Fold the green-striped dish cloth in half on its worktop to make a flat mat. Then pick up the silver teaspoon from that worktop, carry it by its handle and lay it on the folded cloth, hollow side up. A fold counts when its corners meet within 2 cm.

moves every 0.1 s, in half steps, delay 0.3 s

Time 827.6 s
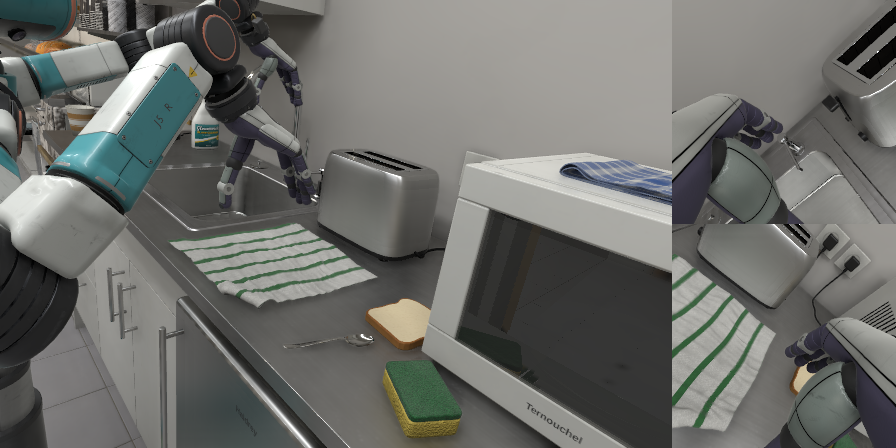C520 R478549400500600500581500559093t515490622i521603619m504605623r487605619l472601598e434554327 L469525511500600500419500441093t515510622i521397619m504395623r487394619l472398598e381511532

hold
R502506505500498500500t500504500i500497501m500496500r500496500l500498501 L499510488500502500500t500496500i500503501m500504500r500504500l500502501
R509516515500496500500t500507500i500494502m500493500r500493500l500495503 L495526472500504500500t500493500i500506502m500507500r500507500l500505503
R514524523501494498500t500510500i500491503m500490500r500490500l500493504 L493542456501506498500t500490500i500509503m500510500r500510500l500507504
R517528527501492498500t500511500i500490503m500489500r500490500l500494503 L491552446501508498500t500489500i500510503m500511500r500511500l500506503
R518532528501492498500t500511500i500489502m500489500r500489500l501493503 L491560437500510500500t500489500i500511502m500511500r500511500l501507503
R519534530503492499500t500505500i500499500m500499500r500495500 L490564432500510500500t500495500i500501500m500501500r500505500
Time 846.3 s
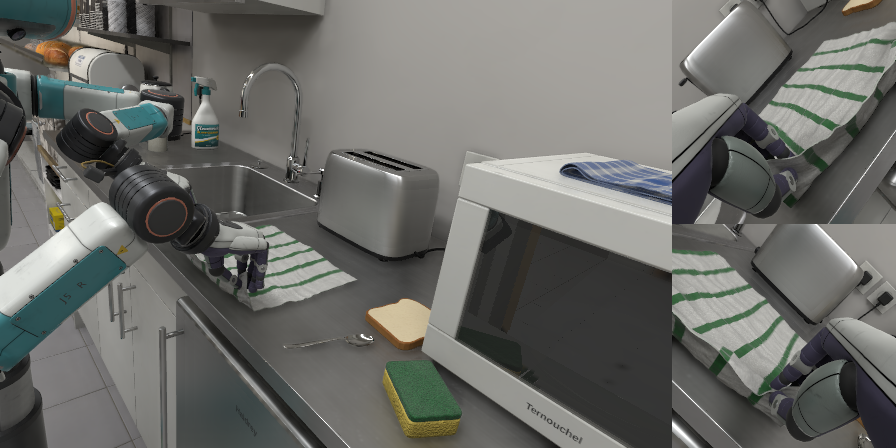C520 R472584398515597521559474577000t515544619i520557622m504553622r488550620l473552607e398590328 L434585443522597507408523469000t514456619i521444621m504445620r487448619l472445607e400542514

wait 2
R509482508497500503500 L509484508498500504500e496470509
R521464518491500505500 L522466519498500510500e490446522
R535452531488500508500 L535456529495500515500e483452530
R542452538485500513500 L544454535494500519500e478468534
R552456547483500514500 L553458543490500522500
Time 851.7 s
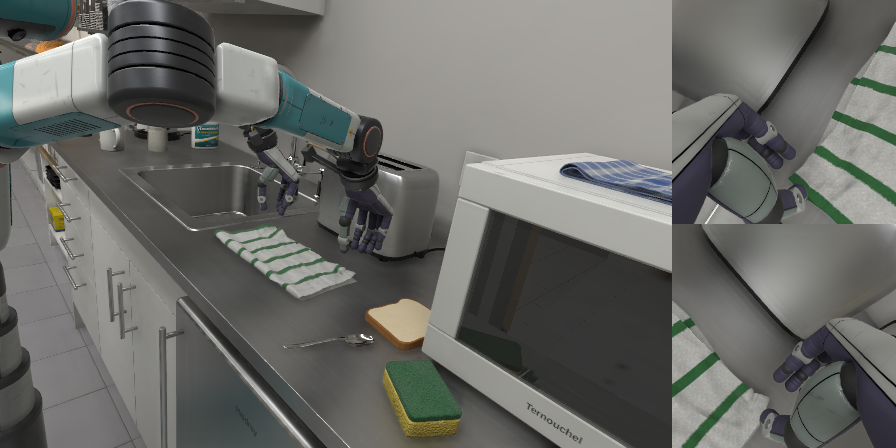C520 R517577433492599489560514579028t515526622i521569623m504569623r488569620l472572608e455509358 L472579481484599495407483468026t515473622i521432623m504432623r487431620l472429608e391536527

R501494492501498498500t500498501i500498500m500501500l500499500 L492494503501500498500r500499500l499500500
Rt499496501
R500500500500500500500
R499500502501502498500 L499502497l501500500
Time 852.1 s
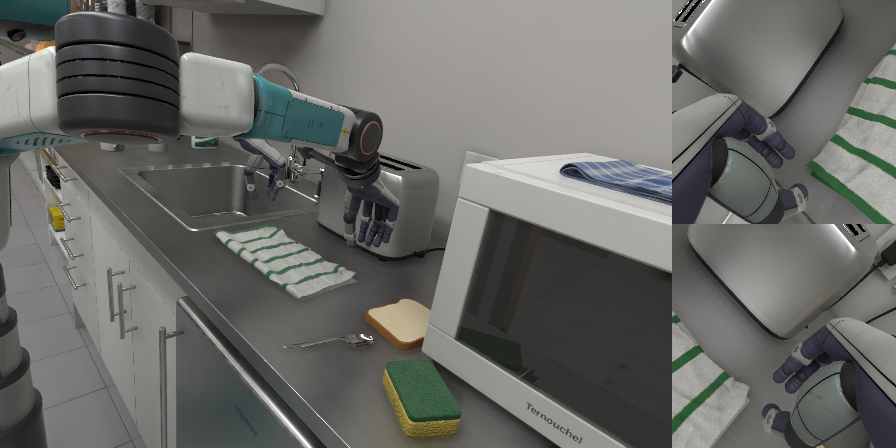C520 R519573428497600496560505580024t515529622i521568623m504568622r488568620l472571608e452512350 L468575484492600497406492468026t515473622i521432622m504432623r487432620l472429608e386534533

R500510509507502494500 L502514490502500496500
R502522516514504489500 L505528483502500495500
R501534522520506485500 L506538476502500495500
R501538527521508481500 L507540475503498493500t499500500
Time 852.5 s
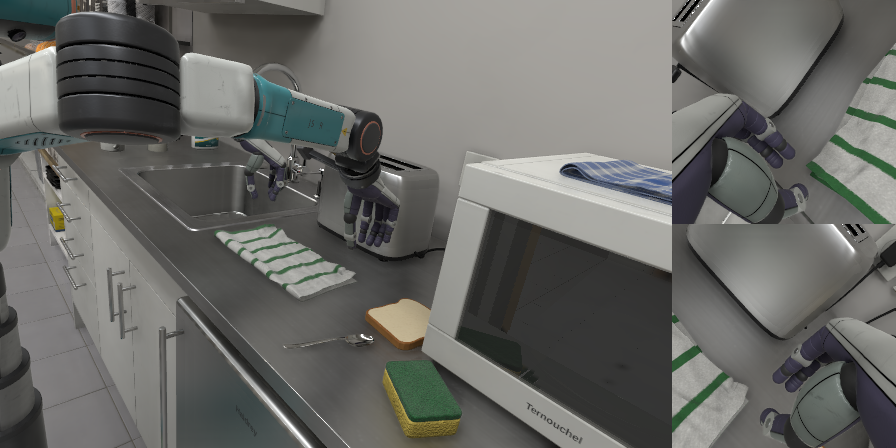C520 R519574429499600498561502579026t515527622i521568623m504568623r488568620l472570608e452512350 L468576483493600498406493468026t515473622i521432622m504432623r487431620l473430608e387535532

R501540527521508481500 L507540479
R500540524521506483500 L507538484501500494500
R499540517516504489500 L507536490
R497534512510502493500 L504530495501500498500
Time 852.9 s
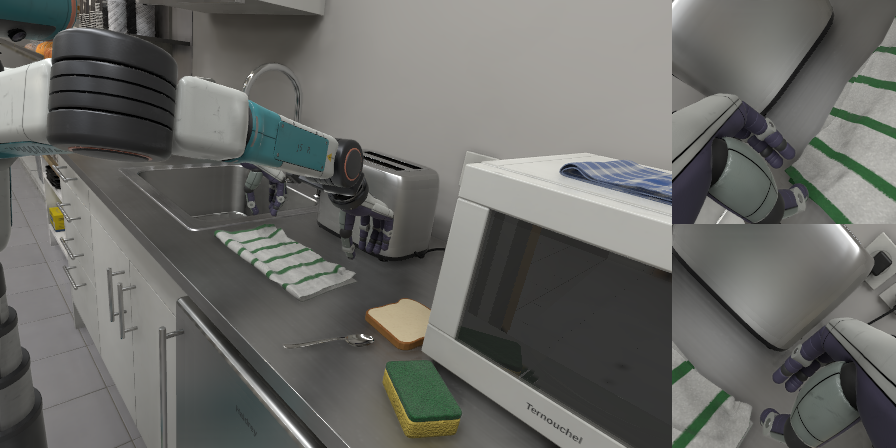C520 R520582435512599512564483575026t515527622i521568623m504568623r488568620l472570608e452516348 L470585478497600500406497467026t515473622i521432622m504432623r487431620l473430608e389540529

R498528505506502496500 L504524500
R500522500 L503520499
R501512494 L502510501
R502502490 Lt501500500
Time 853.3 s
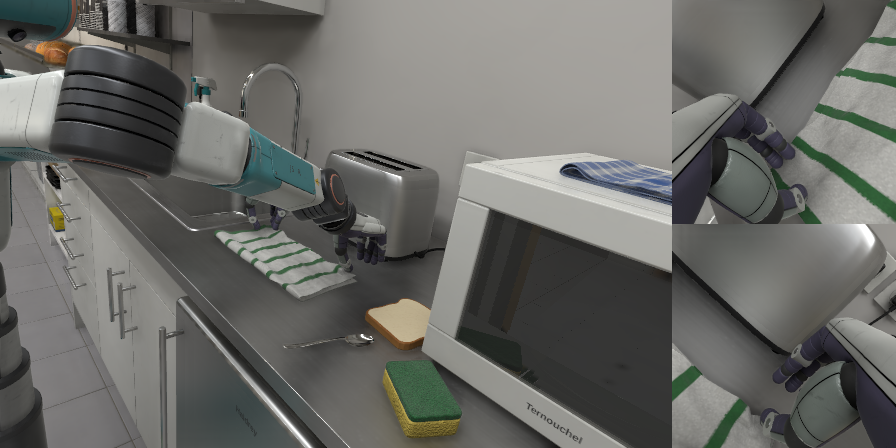C520 R520590438518596520564473572026t515527622i521568623m504568623r488568620l472570608e453520348 L471592477499600500406499467026t515473622i521432622m504432623r487431620l473430608e390544528

R506502487
R506502485
R504500486 Lt501498500i500497501r500501500l500499500
R504498486 L498504499t501494498i499500500m500501500r500505500l500502500
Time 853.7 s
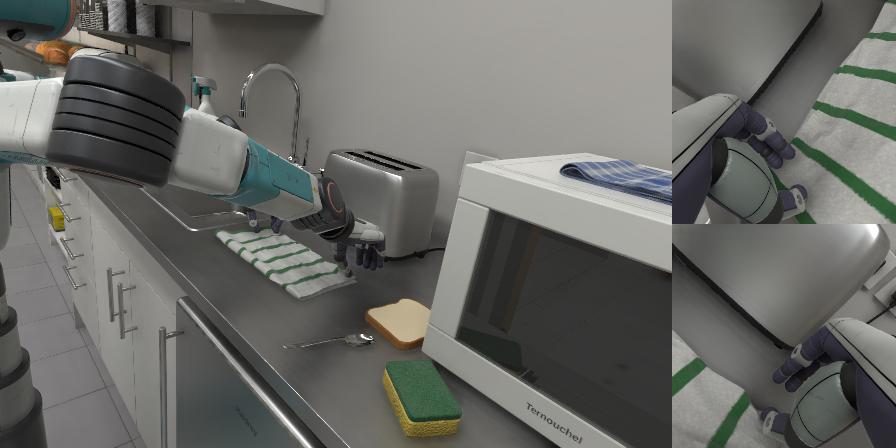C520 R520591436518596521564472571025t516528622i521568623m504568623r488568620l472570608e453521347 L472592477500600500406499467026t514473622i521432622m504432622r487431620l473430608e390545528

R502490490t499497501 L497494501t501489497i500503500m500502500l500504500e499490502
R501476494497498501500 L497482503t501489497i500504499l500505500e498482504
R497464492494494504500 L492466508501500498500t501495499
R495456487491492505500t500501500 L486454511t500509502i500498500m500498500r500496500l500497500
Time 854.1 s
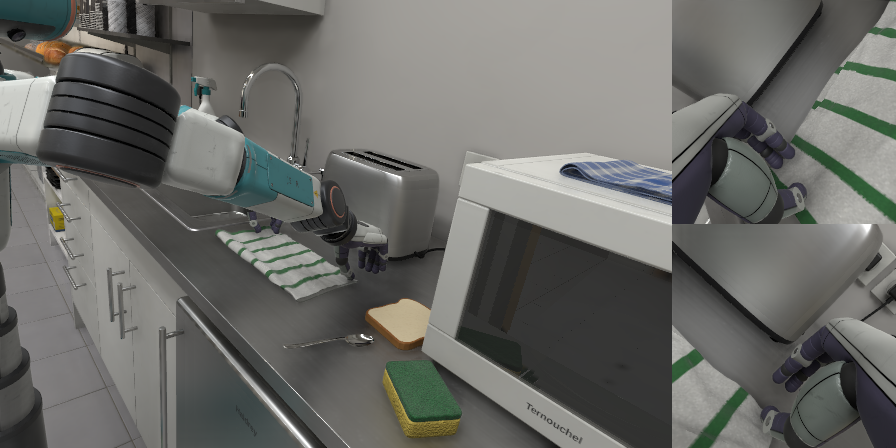C520 R521590433518596521565473571026t515528622i521568623m504568623r488568620l472570608e451520346 L472592477499600500406499467020t515468620i521432623m504433622r487435620l473431608e390544528

R492456479488490508500 L481450518i500497501
R490456474484486511500 L478450521t499509502
R489460475485486513500 L476454520
R490468478486488511500 L479460517
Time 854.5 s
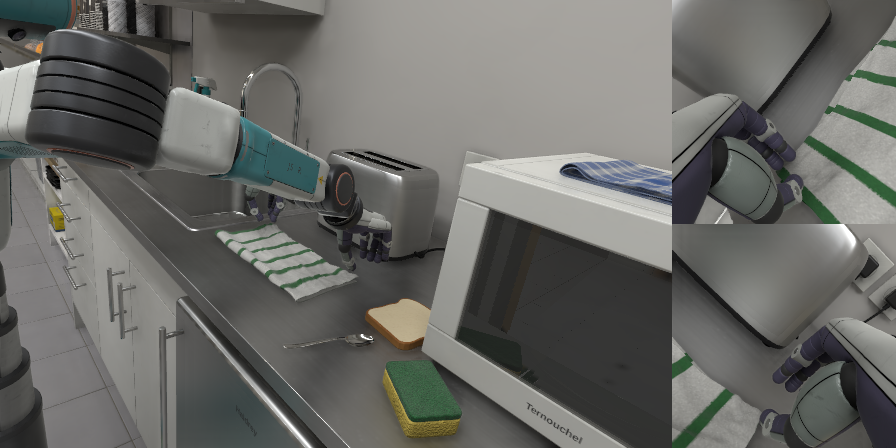C520 R520582430513598515561480576026t515527622i521568623m504568623r488568620l472570608e449516344 L469583479500600500406500467022t516470621i521433623m504433622r487433620l473431608e388539531

R493482486 L489478510
hold
R500500500
R499500502500498500500 L498498499
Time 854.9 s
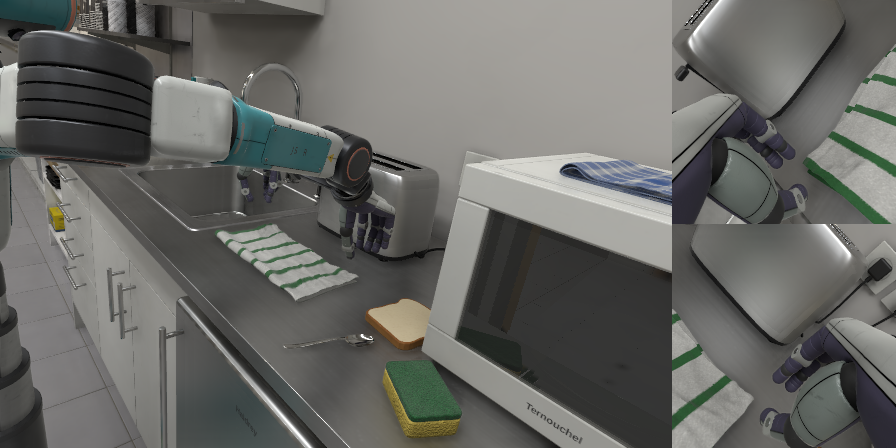C520 R518575425505600507556491582026t515527622i521568623m504568623r488568620l472570608e448516343 L465576483500600500406500467026t515473622i521432623m504432622r487432620l473430608e384536535

L498498499
hold
hold
Rt500496500i500506500m500502500
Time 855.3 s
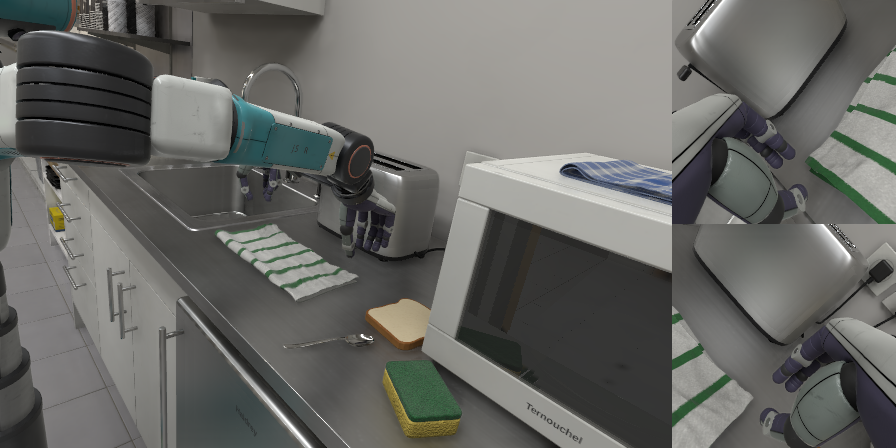C520 R518576425505600507555491583026t515527622i521568623m504568623r488568620l472570608e448516343 L465576483500600500406500467026t515473622i521432623m504432622r487432620l473430608e384536535

Rt500485502i501517500m500511502r500491496l501498500
Rt500473502i502528498m501524502r501476484l505480494
Rt500472500i502529496m502531500r503470473l508467480
Rt500476498i502520496m502526498r504474465l507468469
Rr504486474l505482469
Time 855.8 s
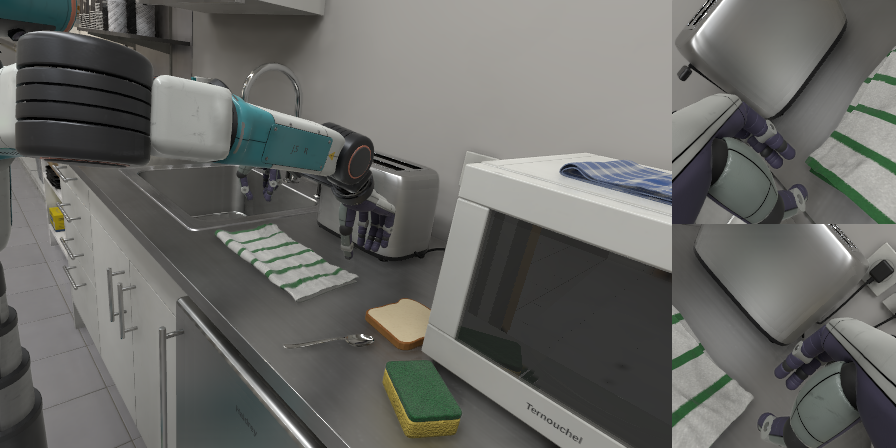C520 R518576425505600507555491583053t515514624i522584623m504579625r487558615l474565608e448516343 L465576483500600500406500467026t515473622i521432623m504432622r487432620l473430608e384536535

Rr501494486l502494482
Rr500499495l501499493
R499498497t500501500i500498501m500498500r499499497l502499497 L497498501
R494498484500492500500t500505500i500495502m500494500 L490494502
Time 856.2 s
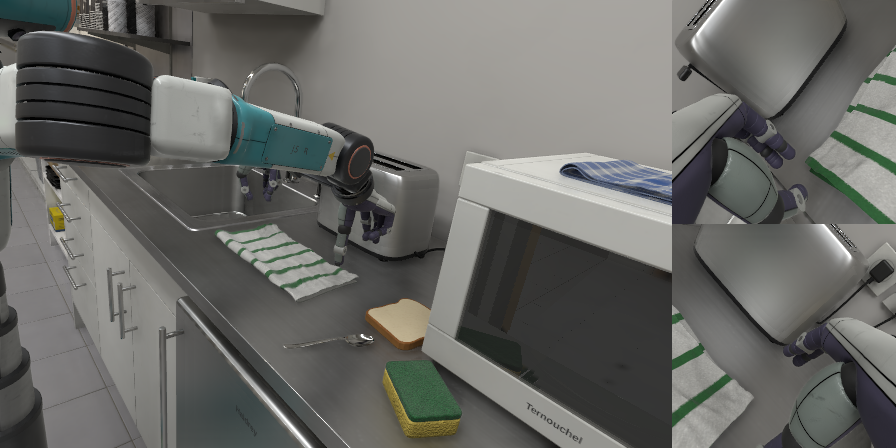C520 R518576425505600507555491583093t515491622i524603619m506605623r492532581l481533574e448516343 L465576483500600500406500467026t515473622i521432623m504432622r487432620l473430608e384536535

R490498469500482500500t500509500i500492502m500491500l501500498 L482490505
R486498457500474500500t500511499i500491502m500490500 L477488507
R485498450497468501500t500510499i500490502m500489500 L476488509e482486516
R482498446497464501500t500510500m500489500 L474488510
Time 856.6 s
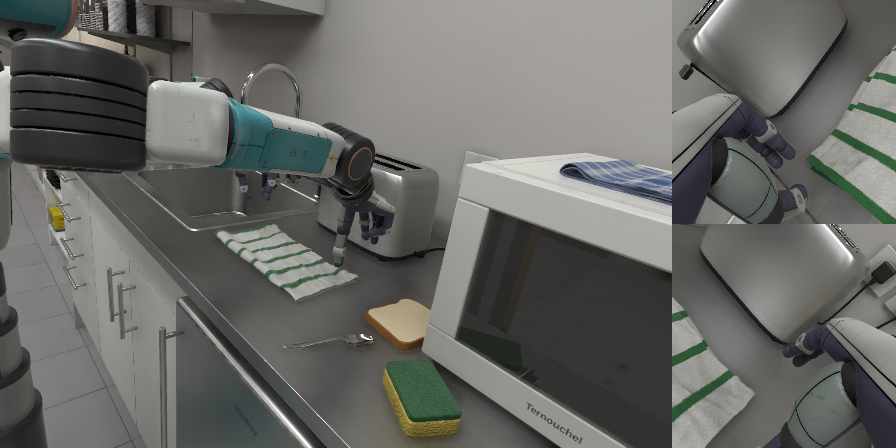C520 R517576422504600508550491586089t515495622i524599621m506600623r491531578l481532571e447519340 L463575483500600500406500467026t515473622i521432623m504432622r487432620l473430608e383535536

R481498444498464499500t500510500i500492501m500489500 L471486511
R481498444500464500500t500510500i500491500m500489500 L467484510
R484498443497464501500i500490500m500489500 L467484512
R486498442497464501500t500506500i500489500m500489500 L467484512
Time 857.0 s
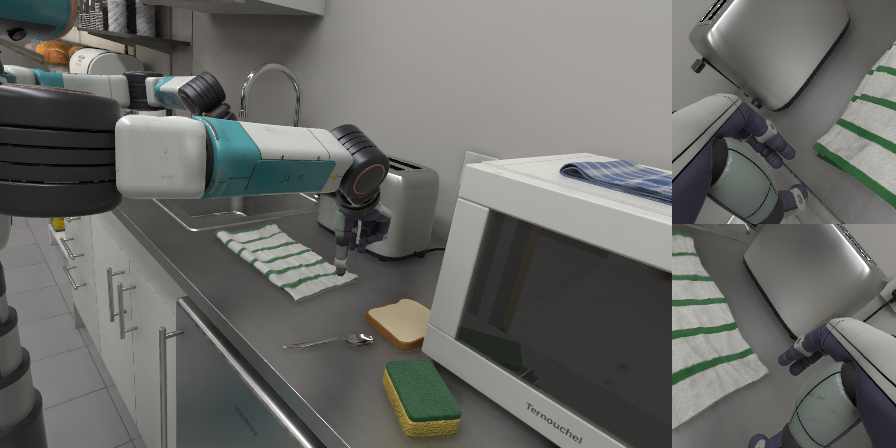C520 R513575411503600507526492596065t515507622i524588623m506586623r491531578l481532571e444526335 L458572486500600500406500467026t515473622i521432623m504432622r487432620l473430608e379533539

R488500442497462501500t500505500i500489500m500489500 L467484512
R491504441498462499500t500506500i500489500m500495500 L467484510
R495506441498464499500t500507500i500496500m500496500 L467484512
R498506440497464501500t500507500i500497500 L468484512
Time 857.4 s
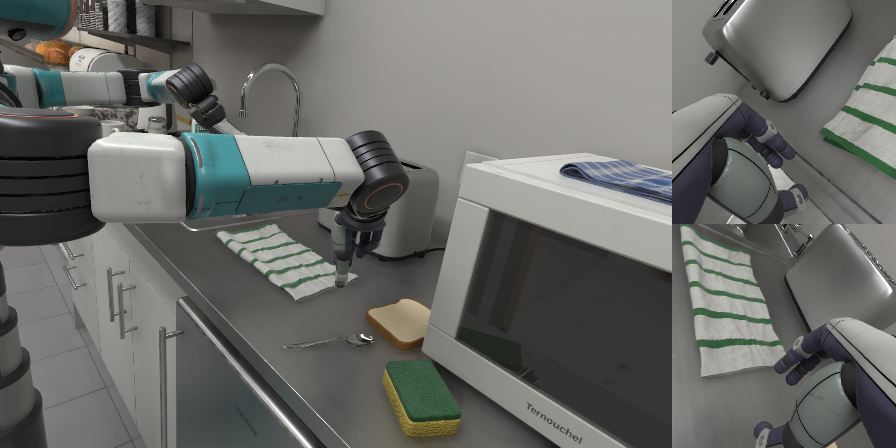C520 R510575398500600507499493600043t515516622i524575623m506572623r491531578l481532571e442529333 L451569488500600500406500467026t515473622i521432623m504432622r487432620l473430608e374532543

R499508443497466501500t500504500i500501500m500499500 L469486510
R499514452497470501500t500506498i499493499m500494498r500500498l501500499 L474488510
R500518461498474499500t500501500i500500501m500499500r501500500l501500500 L475488507
R499524471498482499500t500503500i500499500 L477488507
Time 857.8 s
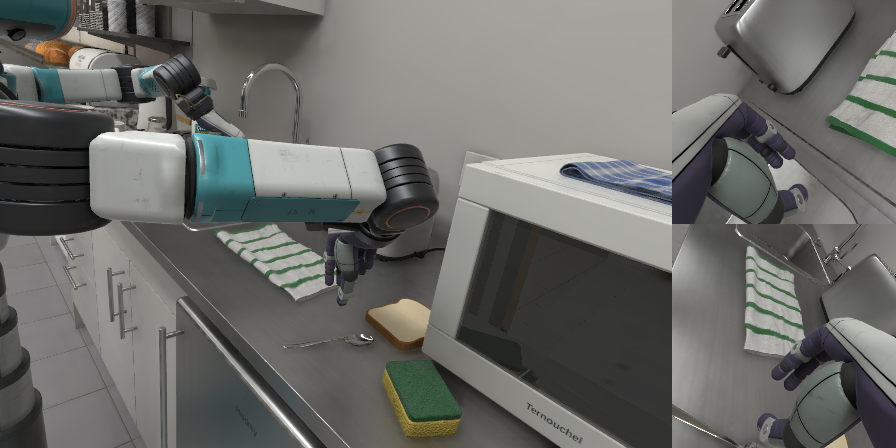C520 R509577385499600506472494596031t515523622i524570623m506569623r491531578l481532571e444527335 L444566490500600500406500467026t515473622i521432623m504432622r487432620l473430608e369530547

R499524482497490501500t501512497i500497499m500496499r500499498l501500499 L479490508
R500516491t500501500i500500499m500501500r499500500l501500501 L487494505
Ri500501500
Rr500500501
